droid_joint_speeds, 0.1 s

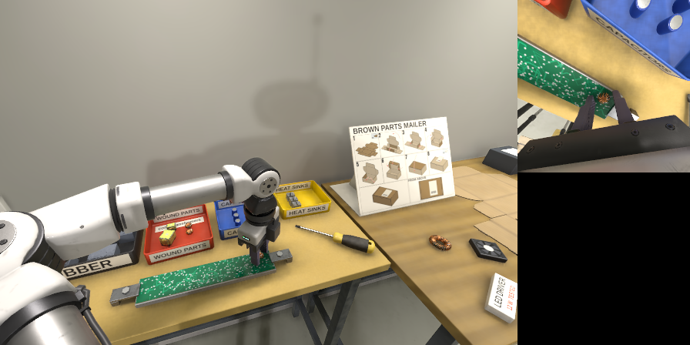R joints -49 108 84 121 72 86 59, 630 -101 878, 0 0 -100, 75 -66 0, 33. Torso joints 522. Base. Camera 258 -19 1338, 84 -18 -51, -21 -98 0

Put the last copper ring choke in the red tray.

[0.00, 0.00, 0.00, 0.00, 0.00, 0.00, 0.00, 1.00, 0.000, 0.000, 0.000, 0.00]
